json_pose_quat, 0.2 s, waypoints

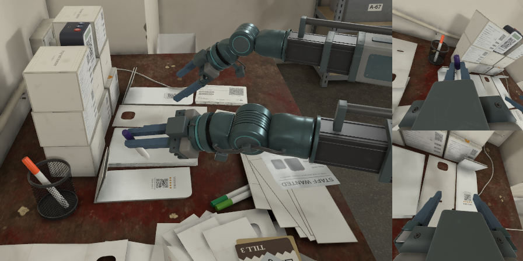R 670 -460 82, 66 -32 -68, -13 -94 32, 80. L 768 -102 166, 86 -39 -33, -18 -83 52, 12. Camera 689 524 621, -5 -82 -58, -100 6 0
{"right": {"position": [0.670, -0.460, 0.082], "rotation": [0.173, 0.916, 0.000, 0.361], "gripper": 0.080}, "left": {"position": [0.768, -0.102, 0.166], "rotation": [0.281, 0.812, 0.063, 0.508], "gripper": 0.012}}

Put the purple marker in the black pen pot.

{"left": {"position": [0.810, -0.100, 0.195], "rotation": [0.231, 0.776, 0.007, 0.587], "gripper": 0.001}}
